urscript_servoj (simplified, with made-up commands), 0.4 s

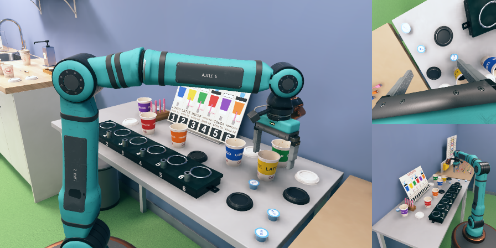R joints 28 0 93 0 87 -41, 591 -278 174, 0 0 -100, -23 97 0, 110. Base. Camera 60 -871 572, 37 85 -37, 92 -39 2
servoj([0.4802, 0.0021, 1.6233, -0.0061, 1.5149, -0.7137])
rq_move(0)
set_base([0.000, 0.000, 0.0000])

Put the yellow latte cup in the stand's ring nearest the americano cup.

servoj([0.2998, 0.0510, 1.6125, 0.0028, 1.4744, -0.6570])
